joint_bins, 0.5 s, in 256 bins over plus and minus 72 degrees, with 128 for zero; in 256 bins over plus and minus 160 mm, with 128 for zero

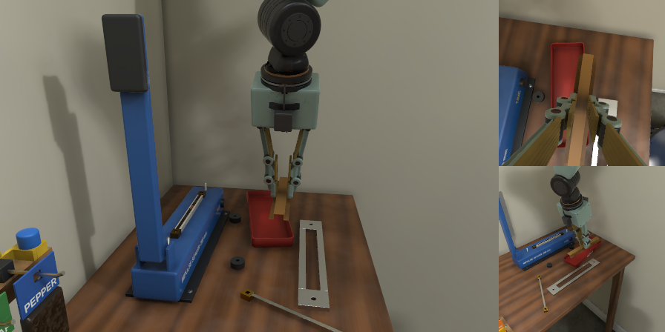R joints 17 44 111 -42 25 -69, 727 -312 99, 1 -30 -95, -100 -1 -1, 20. Torso joints 160. Camera 692 451 400, 13 -94 -32, -99 -14 1

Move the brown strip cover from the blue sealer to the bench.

139 128 145 89 114 158 25 128
